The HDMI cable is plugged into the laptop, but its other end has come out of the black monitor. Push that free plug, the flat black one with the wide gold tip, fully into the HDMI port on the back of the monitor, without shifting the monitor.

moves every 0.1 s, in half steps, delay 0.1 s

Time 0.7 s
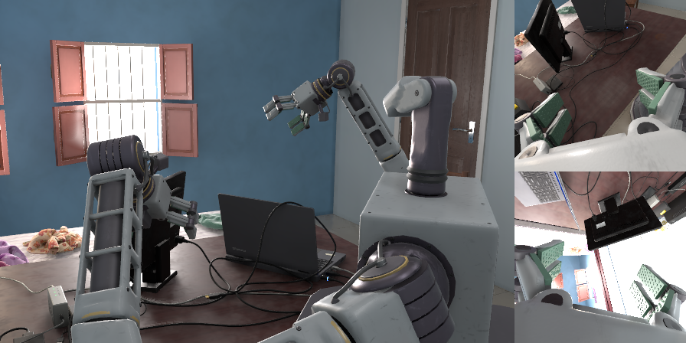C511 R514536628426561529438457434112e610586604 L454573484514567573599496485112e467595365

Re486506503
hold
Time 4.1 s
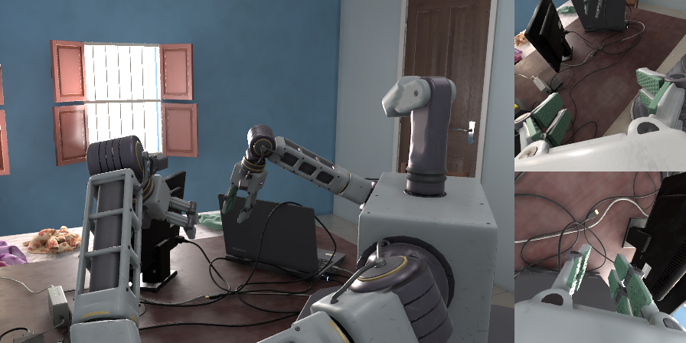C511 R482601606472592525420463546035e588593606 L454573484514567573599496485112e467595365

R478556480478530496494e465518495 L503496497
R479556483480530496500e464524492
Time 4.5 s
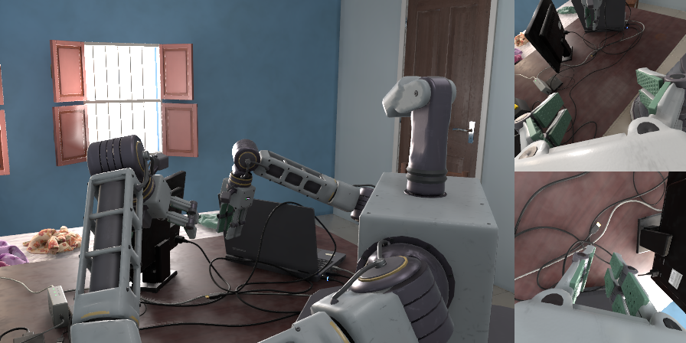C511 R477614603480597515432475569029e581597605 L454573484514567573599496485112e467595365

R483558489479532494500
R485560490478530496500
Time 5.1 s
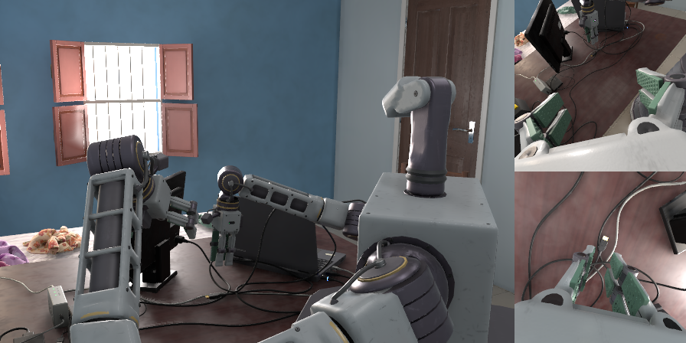C511 R472636601488599497459498591029e576607601 L454572484514567573599496485112e467595365

R498568510496506499500
R503554510
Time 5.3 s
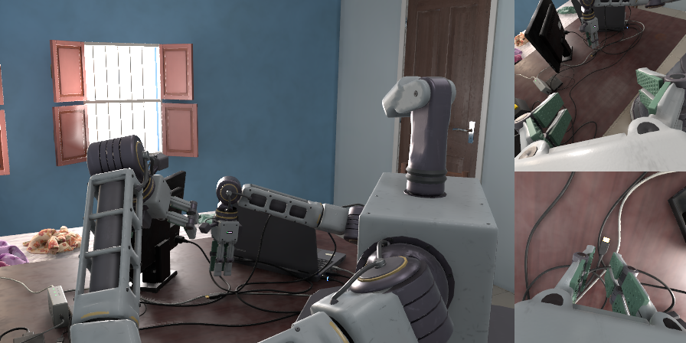C511 R472643603489599495462500592029e576609600 L454572484514567573599496485112e467595365

R504534506
R503512503
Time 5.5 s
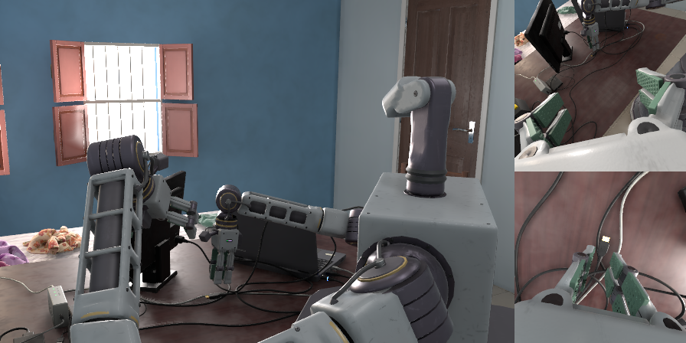C511 R472648604489599495462501592029e577610600 L454573484514567573599496485112e467595365

hold
hold
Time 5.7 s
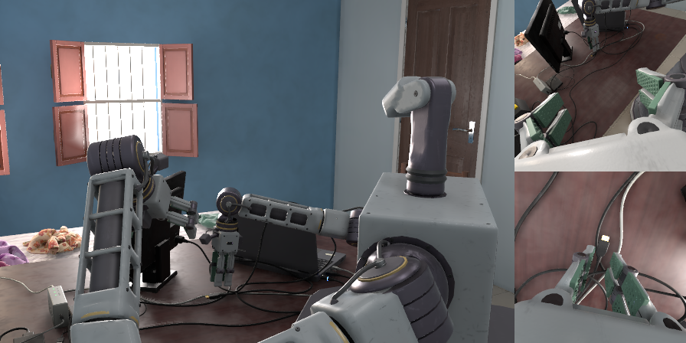C511 R472648604489599495462500592029e578610600 L454572484514567573599496485112e467595365

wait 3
R504494495
R504492495
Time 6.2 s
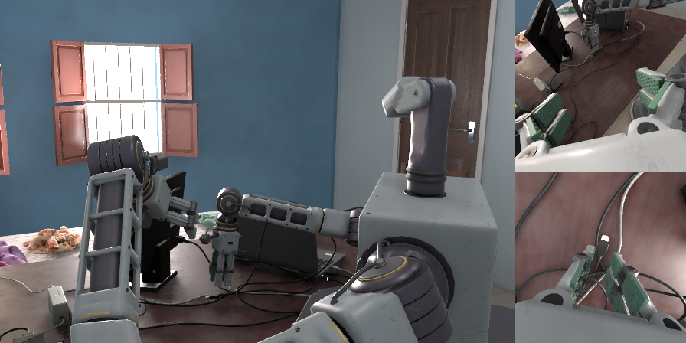C511 R472648604489599495461500592029e578610600 L454573484514567573599496485112e467595365

hold
hold
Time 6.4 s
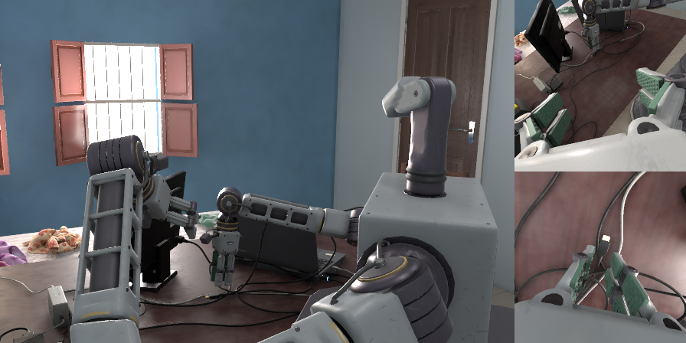C511 R472648603489599495461500592029e578610600 L454572484514567573599496485112e467595365

hold
R496522499499500502504
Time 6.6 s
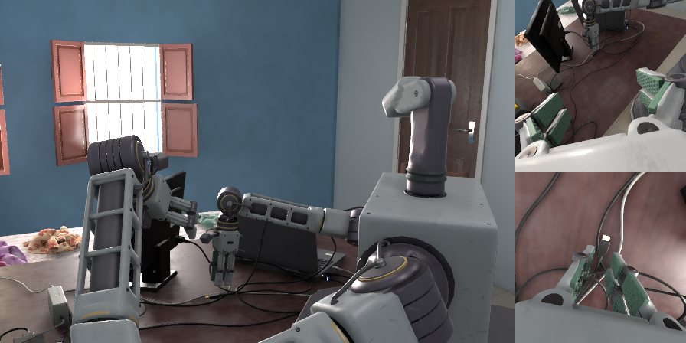C511 R472648603489599495461500592029e578610600 L454573484514567573599496485112e467595365

R494546500499498504500
R496546499
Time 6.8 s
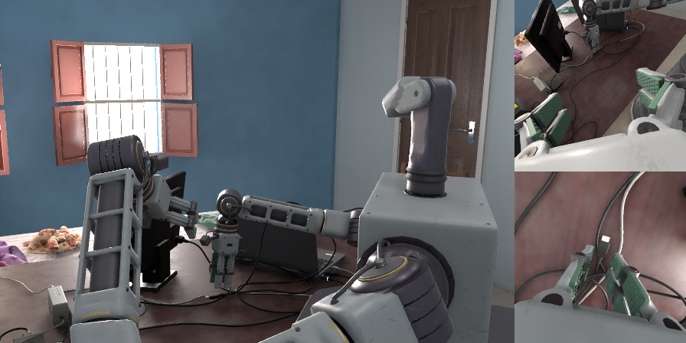C511 R471653604488599494461500592033e578611599 L454572484514567573599496485112e467595365

R499526497
R501514496
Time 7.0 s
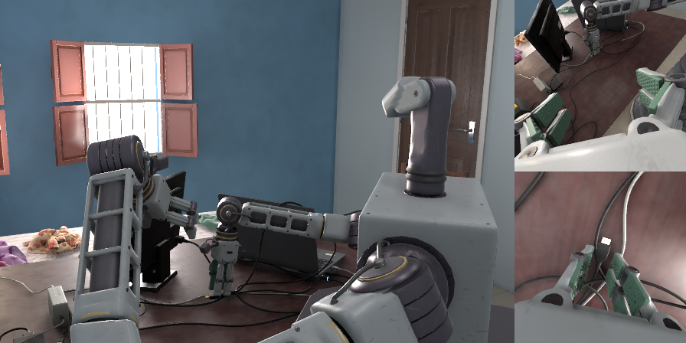C511 R471657604487599494461501592033e578612599 L454573484514567573599496485112e467595365

R501506498
R503502499
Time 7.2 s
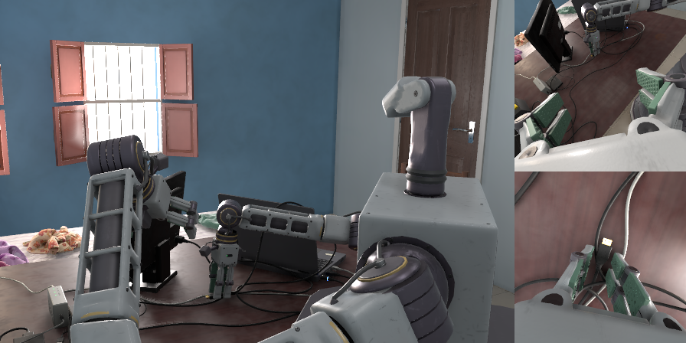C511 R471658603487599494461500592033e579612599 L454572484514567573599496485112e467595365

R503498499
hold
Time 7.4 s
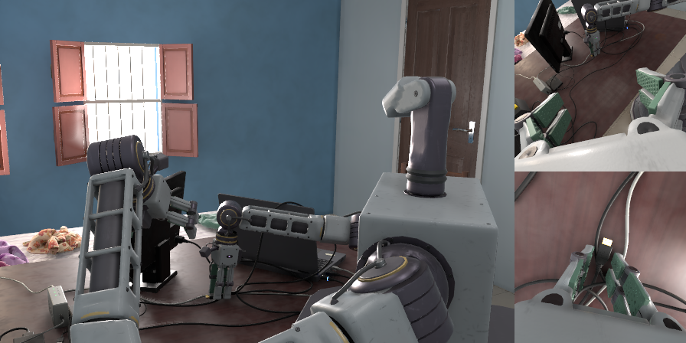C511 R471658604487599494461500592033e579613599 L454572484514567573599496485112e467595365

R501496498502500501481
R501496498
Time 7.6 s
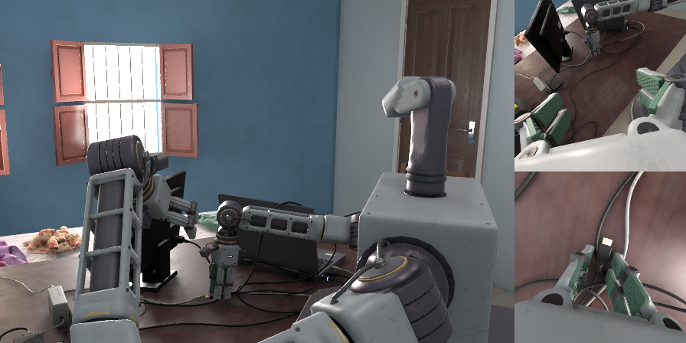C511 R471658604487599495461500592032e579612599 L454573484514567573599496485112e467595365

hold
hold
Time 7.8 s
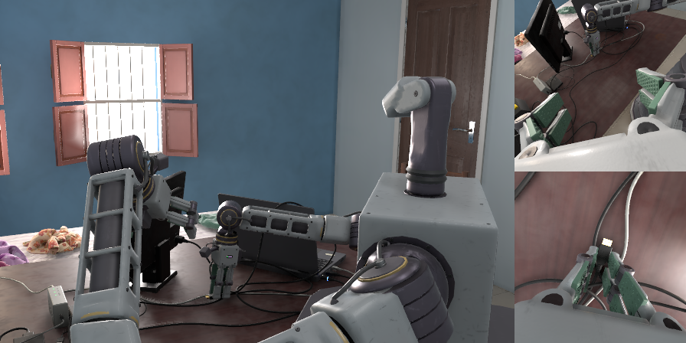C511 R471658604487599495461499592020e579612599 L454573484514567573599496485112e467595365

hold
R503496499500500500492
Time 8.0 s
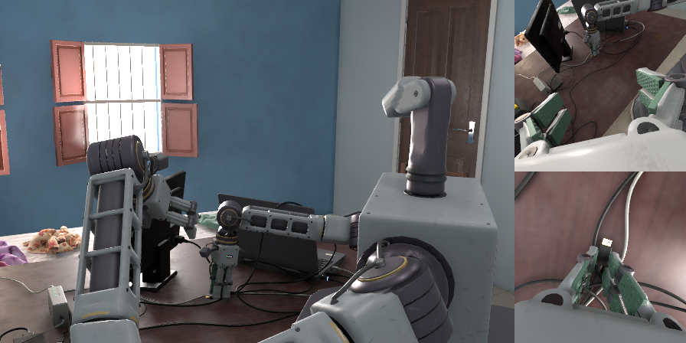C511 R471658604487599495461500592019e579612599 L454573484514567573599496485112e467595365

hold
hold
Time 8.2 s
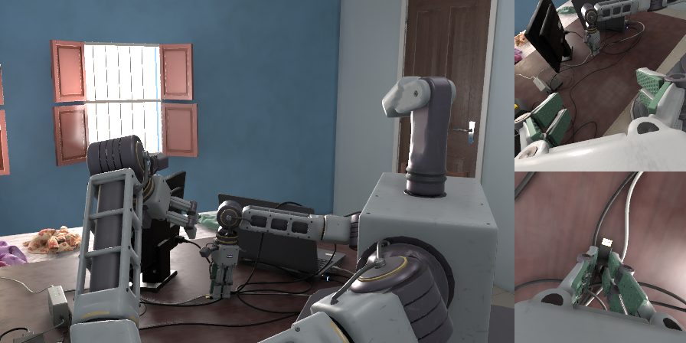C511 R471658604487599495461500592019e579612599 L454573484514567573599496485112e467595365

hold
R492480499
R480460501500504500500
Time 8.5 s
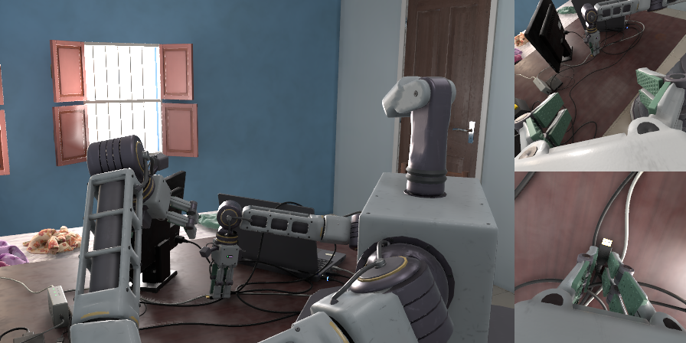C511 R470657604487599495461500592019e578612599 L454573484514567573599496485112e467595365

R464436509501514503500
R451422521502526507500
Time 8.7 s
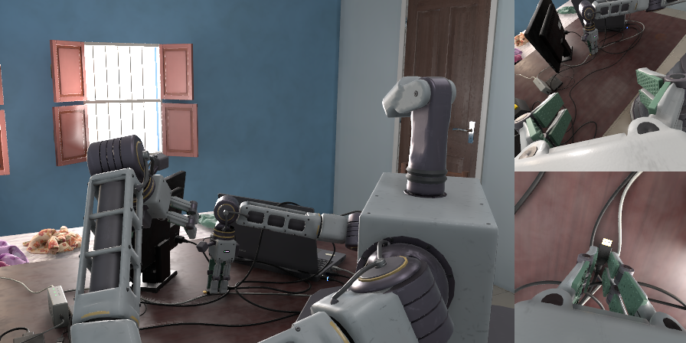C511 R467651605486599495465499594019e574612599 L454573484514567573599496485112e467595365

R444424538503534510500
R444436555504538510500
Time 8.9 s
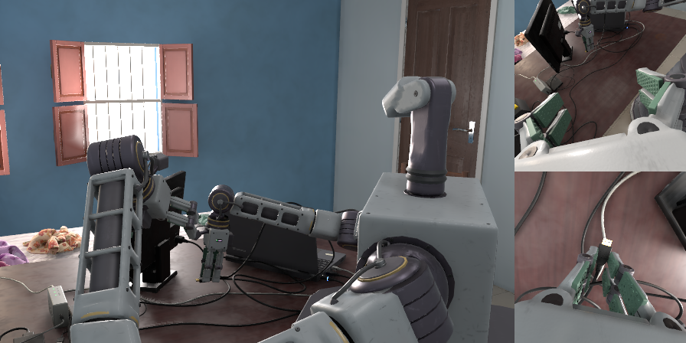C511 R461643609483598498477498597019e568610598 L454573484514567573599496485112e467595365

R446454571505538509500
R448470583503538508500
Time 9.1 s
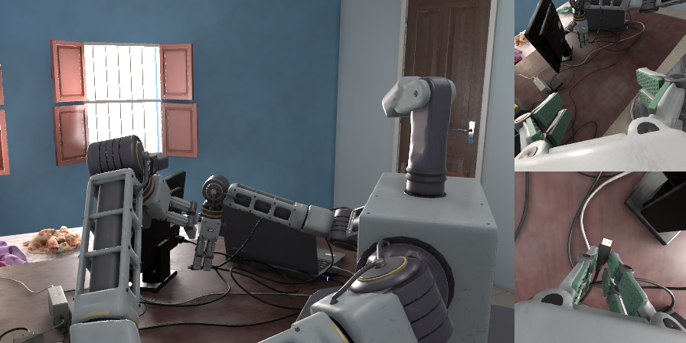C511 R454638617480598502491496600019e562609597 L454573484514567573599496485112e467595365

R454486589503538510500
R461494592504536510500
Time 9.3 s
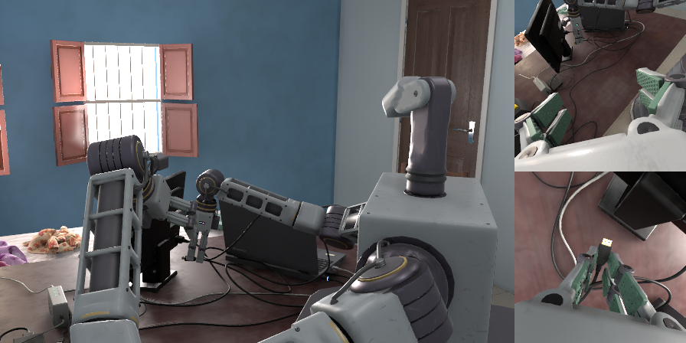C511 R449636626478597505505496600019e556606596 L454573484514567573599496485112e467595365

R470498587507534509500e451488483
R477500575505530509500e451496478
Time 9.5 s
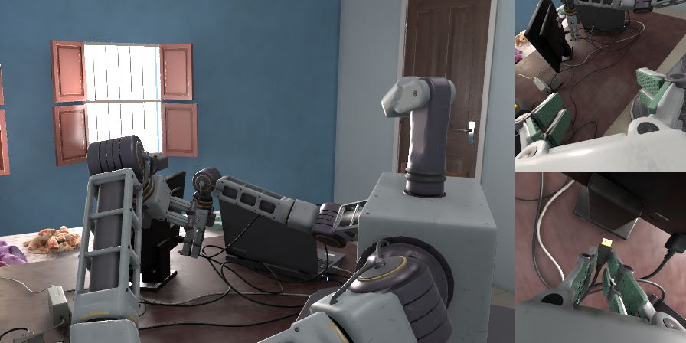C511 R445636636476597509518496598019e551605595 L454573484514567573599496485112e467595365

R484502556504518506500e460494482
R492502538
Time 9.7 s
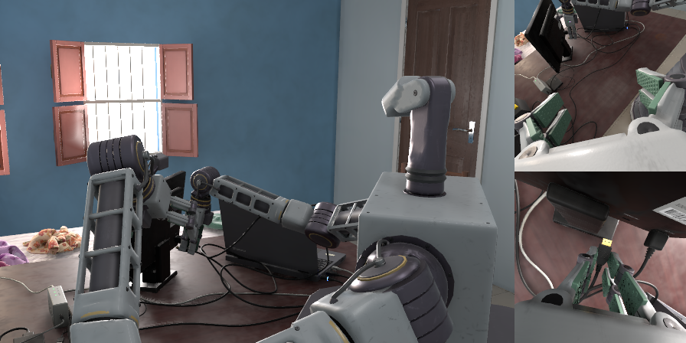C511 R443637643474596511526496597019e547604593 L454573484514567573599496485112e467595365

R497498518
hold
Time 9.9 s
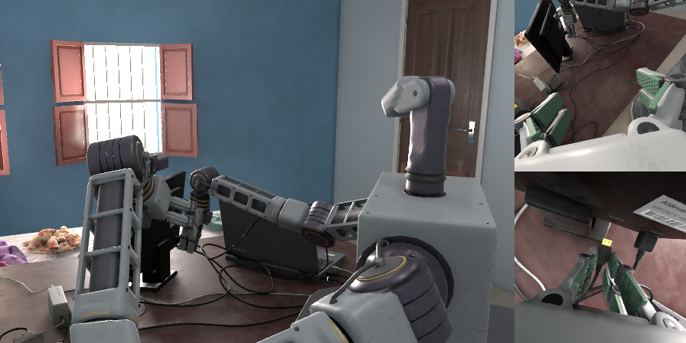C511 R443637645474596512526495596019e546603592 L454573484514567573599496485112e467595365

hold
hold
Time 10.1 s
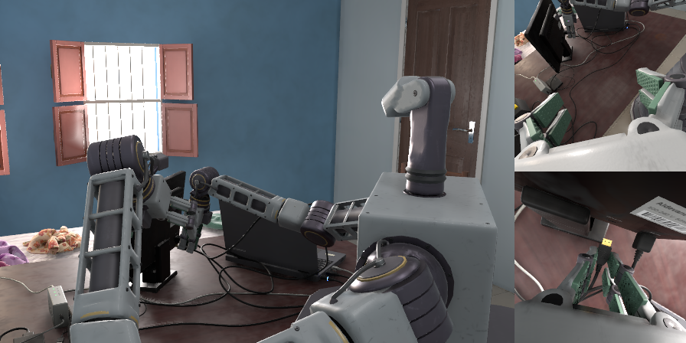C511 R443637645474596512526494596019e546603593 L454572484514567573599496485112e467595365

R503496497500502500500
R499496497
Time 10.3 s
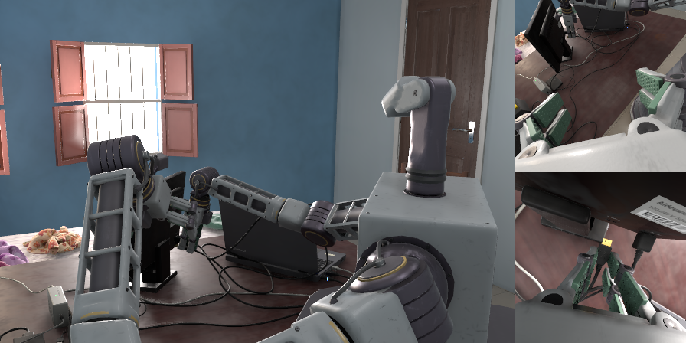C511 R443637645474596513526495596019e546603593 L454572484514567573599496485112e467595365

R486494499
R471492502499500497500
